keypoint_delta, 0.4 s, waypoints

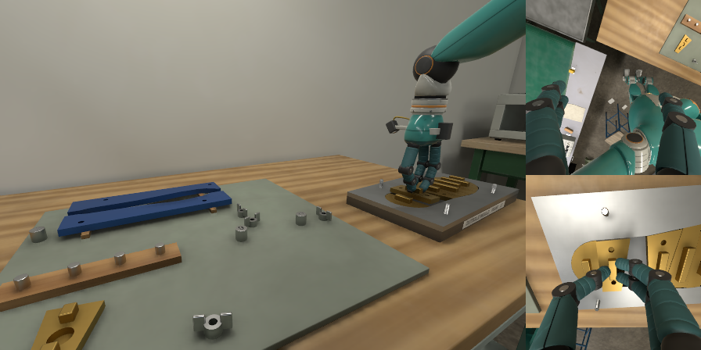R 326 169 515, 1 100 0, 86 -1 51, 6, tips 0 -12 144, 12 10 146, -12 11 146. L -387 -249 -177, 0 100 0, 70 0 72, 126, tips 0 75 145, 12 -74 147, -12 -74 147. Base. Head -46 16. Camera 1068, 0 28 96, 100 0 0

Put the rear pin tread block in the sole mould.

R500512499505501504495501498t500523487i500481491m500481490 L500500500500501499500501499 B500500500
